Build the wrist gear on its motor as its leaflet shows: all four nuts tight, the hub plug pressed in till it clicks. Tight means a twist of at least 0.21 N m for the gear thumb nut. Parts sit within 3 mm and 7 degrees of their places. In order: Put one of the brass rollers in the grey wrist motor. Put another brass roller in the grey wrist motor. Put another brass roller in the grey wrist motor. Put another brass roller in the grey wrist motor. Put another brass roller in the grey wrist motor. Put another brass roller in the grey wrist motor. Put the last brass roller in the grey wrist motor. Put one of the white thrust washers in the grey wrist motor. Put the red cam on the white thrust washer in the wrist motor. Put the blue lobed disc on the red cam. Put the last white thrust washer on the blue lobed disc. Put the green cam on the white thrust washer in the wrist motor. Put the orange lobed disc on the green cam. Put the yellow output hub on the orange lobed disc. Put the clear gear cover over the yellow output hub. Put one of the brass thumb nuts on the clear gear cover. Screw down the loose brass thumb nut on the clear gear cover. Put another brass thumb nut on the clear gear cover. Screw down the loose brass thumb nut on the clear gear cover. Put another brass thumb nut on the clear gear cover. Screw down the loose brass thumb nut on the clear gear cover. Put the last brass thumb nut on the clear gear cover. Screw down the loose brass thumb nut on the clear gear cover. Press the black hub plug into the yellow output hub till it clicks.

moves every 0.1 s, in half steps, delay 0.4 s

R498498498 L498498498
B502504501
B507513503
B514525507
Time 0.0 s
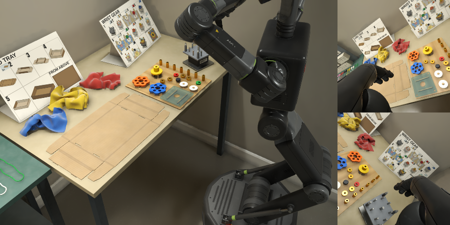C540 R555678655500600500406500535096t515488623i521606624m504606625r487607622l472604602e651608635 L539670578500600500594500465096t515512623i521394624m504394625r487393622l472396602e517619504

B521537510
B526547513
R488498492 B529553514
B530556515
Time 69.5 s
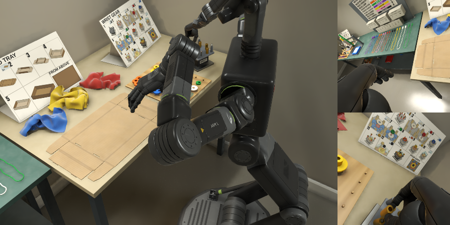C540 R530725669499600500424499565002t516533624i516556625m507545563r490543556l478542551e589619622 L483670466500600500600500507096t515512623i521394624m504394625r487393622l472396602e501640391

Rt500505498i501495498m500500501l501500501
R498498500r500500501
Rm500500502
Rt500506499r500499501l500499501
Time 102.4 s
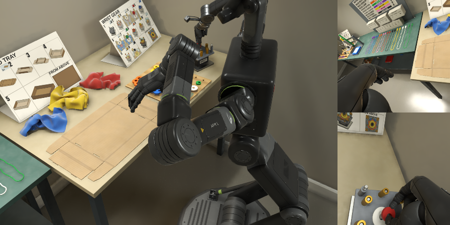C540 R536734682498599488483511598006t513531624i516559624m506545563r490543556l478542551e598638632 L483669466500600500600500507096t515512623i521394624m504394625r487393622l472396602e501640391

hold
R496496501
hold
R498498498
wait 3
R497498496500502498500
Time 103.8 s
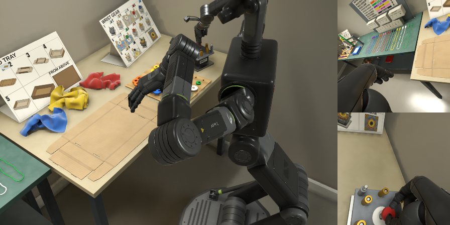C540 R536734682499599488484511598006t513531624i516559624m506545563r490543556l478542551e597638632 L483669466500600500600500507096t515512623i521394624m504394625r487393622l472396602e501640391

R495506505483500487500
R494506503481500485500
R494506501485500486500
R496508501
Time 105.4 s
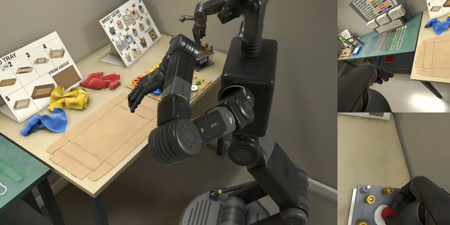C540 R535737683509596475486526596006t513531624i516559624m506545563r490543556l478542551e595647636 L483670466500600500600500507096t515512623i521394624m504394625r487393622l472396602e501640391

R500476498t500498500i500502500
R495460493500496500500t500497500i500502500
R476456470502480502500t500494500i499506500m500499502r500499501l500499501
R453466441507460503500t501492500i499509501m500501504r500500503
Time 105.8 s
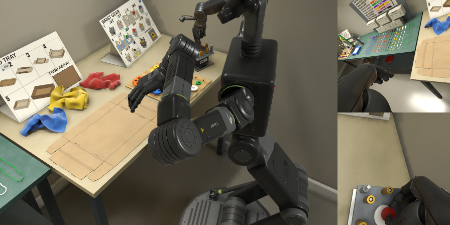C540 R535736683509596475486526596008t513530624i516560624m506545563r490543556l478542551e595647636 L483669466500600500600500507096t515512623i521394624m504394625r487393622l472396602e501640391

R434482416509446504500i499509501m500500505r500499504l501498505
R421496400509440506500t502496500i500506501m500497505r500497504l501499504
R416506393507440507500i500503501m500498505r500498506l501498504e491514508
R416512393505442507500i500502500m500499505l500500504e486526513
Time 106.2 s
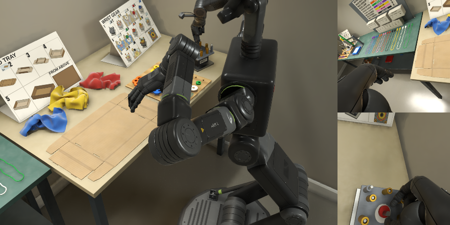C540 R531729678511597478473524593016t513524624i515566624m506545565r490542557l478541552e596642634 L483669466500600500600500507096t515512623i521394624m504394625r487393622l472396602e501640391

R418516393506442509500i500501500m500501504r500500504l500500504
R420518397504444509500
R431518411503452508500m500500502
R444518427501462508500r500500501e481568518
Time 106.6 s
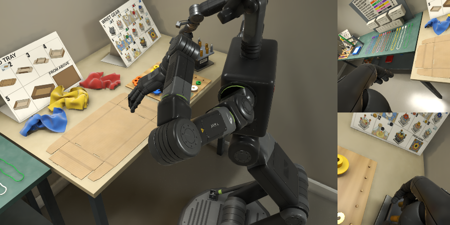C540 R517729660514598489440517578022t515520624i515572625m507543570r490540563l479539556e595642634 L483669466500600500600500507096t515512623i521394624m504394625r487393622l472396602e501640391

R450514438501466508500e465510508
R442518429501460508500e427450499
R429528411502450510500e402438495
R421540402500444510500e382458491
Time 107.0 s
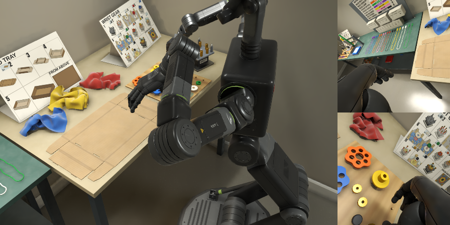C540 R502733641511599497415512552023t515520624i515573625m507543574r490540565l478539559e592655638 L483669466500600500600500507096t515512623i521394624m504394625r487393622l472396602e501640391

R426546406498444511500e390480489
R441554423497450509500
R460556446497462509500
R478542469497478507500
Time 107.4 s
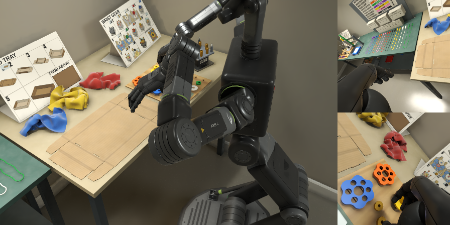C540 R490738625506600501403506524023t515520624i515573625m507543574r490540566l478539560e579650639 L483669466500600500600500507096t515512623i521394624m504394625r487393622l472396602e501640391

R492518489
R498502500498498502500
hold
hold
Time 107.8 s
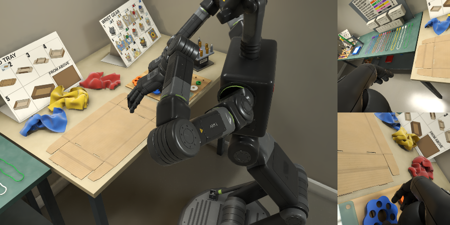C540 R479750610501600500400501491023t515520624i515573625m507543574r490540566l478539560e557651637 L482670466500600500600500507096t515512623i521394624m504394625r487393622l472396602e501640391

R500504502t500496500i500505500
R501512504t500490500i500511500
R503516504t500485500i500515500
R502516502t500482500i500517500
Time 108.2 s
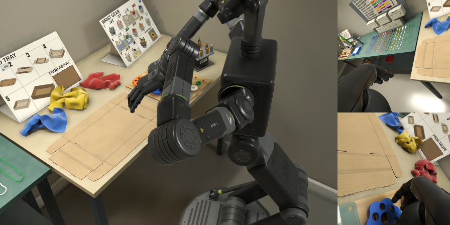C540 R478751610500600500401500490023t515520624i515573625m507543574r490540566l478539560e557652637 L482670466500600500600500507096t515512623i521394624m504394625r487393622l472396602e501640391

R502516502t500482500i500517500
R500516502t500484500i500516499
R500516500e492510499
R500516500i500504499e492508499
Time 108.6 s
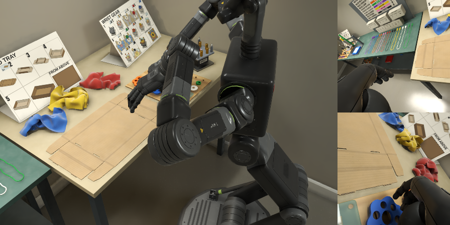C540 R479753611500600500401500490041t515509624i515586625m507543574r490540566l478539560e557654637 L482670466500600500600500507096t515512623i521394624m504394625r487393622l472396602e501640391

R500516498e492508499
R500514498t500499500e492508499
R500510498e494506499
Re502502502
